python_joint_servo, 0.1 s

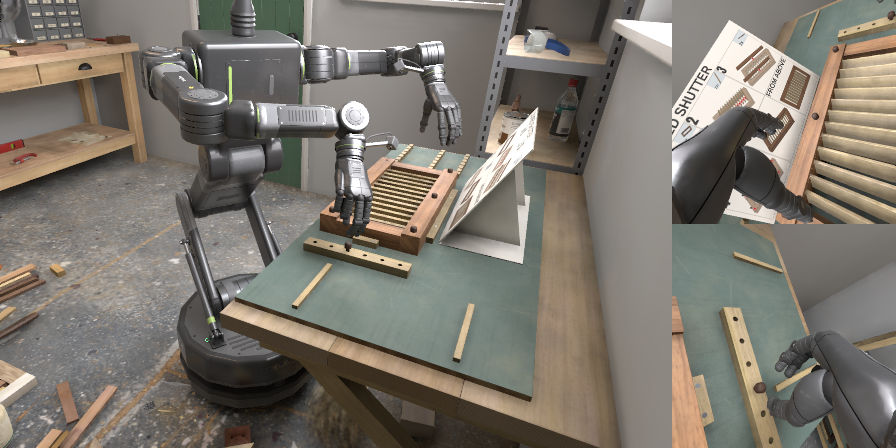R joints 89 3 -90 76 -133 96 -96, 563 20 875, -5 -18 -98, 96 -26 0, 32, tips 15 23 124, 24 70 125, 6 70 125, -10 40 66, -21 39 60. L joints 106 101 -88 124 87 -66 15, 371 416 974, 0 -1 -100, -98 19 0, 96, tips 15 13 123, 21 -105 124, 4 -106 125, -12 -106 122, -28 -104 102. Torso joints 238. Base. Camera 1263 -478 1333, -74 49 -47, 53 85 5
right.servo_j([1.554, 0.056, -1.569, 1.328, -2.327, 1.670, -1.684])
right.gripper.move(0.032)
right.move_thumb(0.015, 0.023, 0.124)
right.move_index(0.024, 0.070, 0.125)
right.move_middle(0.006, 0.070, 0.125)
right.move_ring(-0.010, 0.040, 0.066)
right.move_little(-0.021, 0.039, 0.060)
left.servo_j([1.851, 1.754, -1.538, 2.169, 1.513, -1.146, 0.256])
left.gripper.move(0.096)
left.move_thumb(0.015, 0.013, 0.123)
left.move_index(0.021, -0.105, 0.124)
left.move_middle(0.004, -0.106, 0.125)
left.move_ring(-0.012, -0.106, 0.122)
left.move_little(-0.028, -0.104, 0.102)
torso.move(0.238)
base.move(0.000, 0.000, 0.000)

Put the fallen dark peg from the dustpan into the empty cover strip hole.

right.servo_j([1.549, 0.057, -1.574, 1.328, -2.331, 1.665, -1.681])
right.gripper.move(0.026)
right.move_thumb(0.016, 0.026, 0.123)
right.move_index(0.024, 0.067, 0.124)
right.move_middle(0.006, 0.069, 0.125)
right.move_ring(-0.010, 0.040, 0.064)
right.move_little(-0.021, 0.039, 0.058)
left.move_ring(-0.012, -0.107, 0.122)
